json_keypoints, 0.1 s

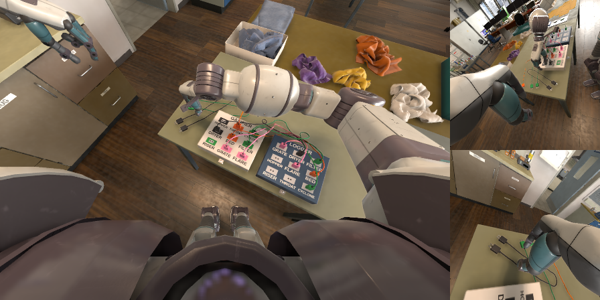R 507 137 144, 0 2 -100, 78 63 1, 19, tips 22 30 153, 23 86 155, 9 54 93. L 555 462 353, 0 1 -100, -26 96 1, 19, tips 21 -31 153, 22 -86 155, 9 -55 93. Base. Head 0 69. Camera 92 0 697, 36 0 -93, 0 -100 0
{"right": {"points": [506.6, 134.4, 263.8, 491.6, 124.4, 143.6, 522.0, 148.8, 144.1], "thumb": [21.9, 30.4, 153.3], "index": [22.8, 85.7, 154.7], "middle": [8.9, 54.0, 93.1]}, "left": {"points": [555.1, 460.5, 472.6, 549.9, 480.9, 352.8, 560.3, 442.9, 352.4], "thumb": [21.2, -30.6, 153.0], "index": [22.4, -86.1, 154.9], "middle": [8.6, -54.6, 93.1]}, "base": [0.0, 0.0, 0.000], "head": [-0.001, 1.198]}

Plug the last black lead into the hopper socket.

{"right": {"points": [525.8, 137.0, 231.2, 498.2, 143.6, 112.9, 529.7, 166.5, 113.3], "thumb": [21.7, 30.2, 153.3], "index": [22.3, 86.3, 154.8], "middle": [8.9, 53.6, 92.7]}, "left": {"points": [555.2, 460.4, 472.2, 549.9, 480.9, 352.4, 560.4, 442.5, 352.0], "thumb": [21.3, -29.7, 153.6], "index": [22.2, -85.8, 154.8], "middle": [8.5, -54.7, 93.3]}}
